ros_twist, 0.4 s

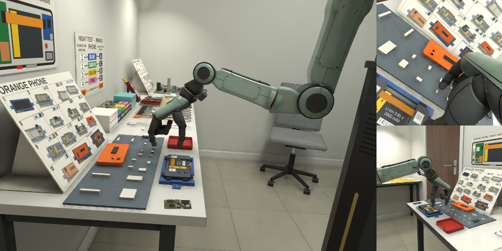R 376 381 70, -3 -5 -100, 50 86 -6, 44, tips 20 13 149, 20 100 150, 8 53 90, -14 49 80. Base. Camera -387 771 376, 82 -50 -27, -50 -86 8

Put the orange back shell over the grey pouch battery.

twist: {linear: {x: 0.115, y: 0.190, z: 0.014}, angular: {x: 0.04, y: -0.04, z: 0.00}}
gripper: {position: 0.044}
thumb: {thumb_x: 0.000, thumb_y: 0.000, thumb_z: 0.000}
index: {index_x: 0.000, index_y: 0.000, index_z: 0.000}
middle: {middle_x: 0.000, middle_y: 0.000, middle_z: 0.000}
ring: {ring_x: 0.000, ring_y: 0.000, ring_z: 0.000}
cmd_vel: {linear: {x: 0.000, y: 0.000}, angular: {z: 0.000}}
